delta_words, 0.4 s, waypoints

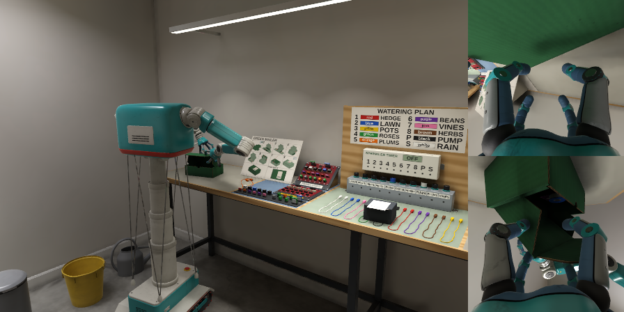R -172 463 2288, -45 44 78, -76 -65 -6, 69, tips 0 -41 124, 41 0 123, 0 41 123, -41 0 123. L -199 462 2456, 48 85 -23, -82 52 24, 68, tips 0 41 123, 40 0 123, 0 -40 123, -40 0 123. Base. Camera 1454, 0 20 98, 100 2 0

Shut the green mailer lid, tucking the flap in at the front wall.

R down 1 tipaway 0 close 15t500501500i500500500m500495499r500500500 L right 20 down 29 near 11 tipnear 2 tipleft 2 close 1t500500500i500500500m500500500r500500500 B500500500
